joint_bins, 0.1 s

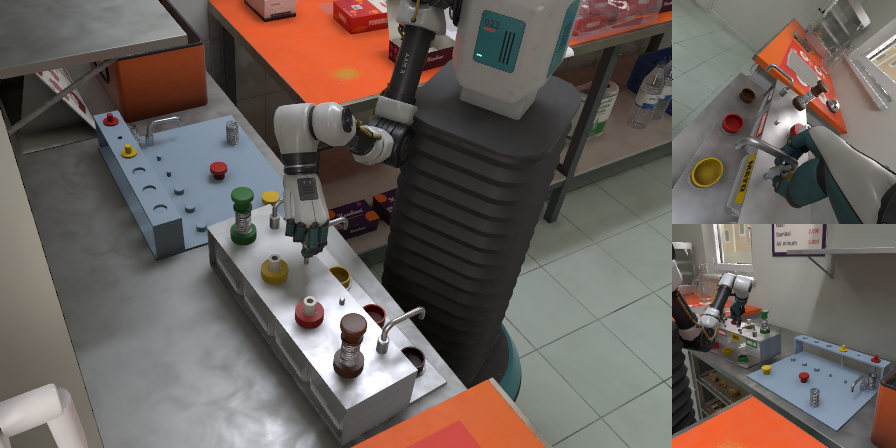R joints 25 -4 107 21 -102 -43, 512 -141 961, 8 -6 -99, 63 78 0, 11, tips 15 35 123, 24 61 125, 6 61 125, -10 43 56, -22 42 51. Torso joints 395. Base. Camera 1294 336 1834, -66 -35 -67, -53 85 7

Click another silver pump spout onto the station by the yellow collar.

126 132 130 138 130 126 0 128 128 128 128 128 128 128 128 128 128 128 128 128 128 128 128 128 128 128
